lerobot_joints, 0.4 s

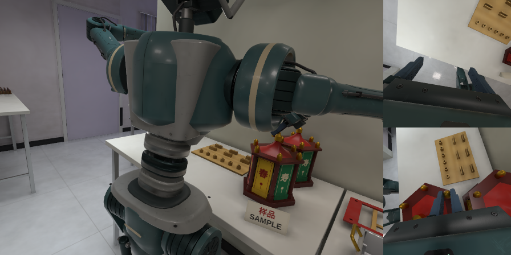R joints 86 56 -90 98 -67 59 133, 493 -163 244, 9 60 -80, 99 -15 0, 17. L joints -11 117 21 107 -62 89 -155, 379 388 381, 1 -1 -100, 0 -100 1, 110. Torso joints 485. Base. Camera -395 -333 463, 80 54 -27, 58 -81 9
{"right_j1.pos": 85.7, "right_j2.pos": 56.0, "right_j3.pos": -89.7, "right_j4.pos": 98.4, "right_j5.pos": -66.6, "right_j6.pos": 59.4, "right_j7.pos": 133.4, "right_grip.pos": 15, "left_j1.pos": -11.1, "left_j2.pos": 117.5, "left_j3.pos": 20.9, "left_j4.pos": 107.5, "left_j5.pos": -61.7, "left_j6.pos": 88.5, "left_j7.pos": -155.0, "left_grip.pos": 100, "t1.pos": 484.9, "forward.pos": 0.0, "left.pos": 0.0, "turn_left.pos": 0.0}

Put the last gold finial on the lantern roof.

{"right_j1.pos": 85.0, "right_j2.pos": 56.0, "right_j3.pos": -89.9, "right_j4.pos": 98.1, "right_j5.pos": -66.8, "right_j6.pos": 58.9, "right_j7.pos": 132.8, "right_grip.pos": 0, "left_j1.pos": -11.2, "left_j2.pos": 117.5, "left_j3.pos": 20.9, "left_j4.pos": 107.5, "left_j5.pos": -61.7, "left_j6.pos": 88.5, "left_j7.pos": -155.0, "left_grip.pos": 100, "t1.pos": 484.9, "forward.pos": 0.1, "left.pos": 0.1, "turn_left.pos": 0.0}
